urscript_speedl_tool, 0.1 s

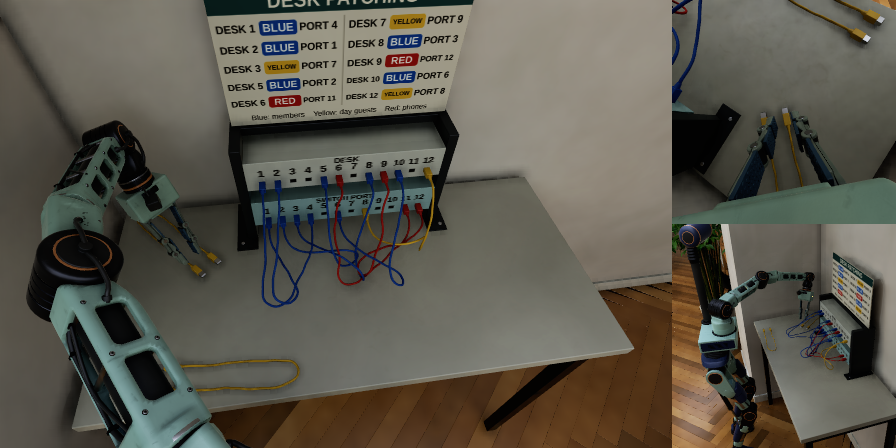R -330 743 537, 32 92 -23, -58 0 -81, 27. Base. Camera 820, 1 77 64, 100 -2 0

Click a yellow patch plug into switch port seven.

speedl(in_tool([0.000, 0.002, 0.005, 0.00, 0.00, 0.00]), a=5)
rq_move(205)
set_base([0.000, 0.000, 0.00])
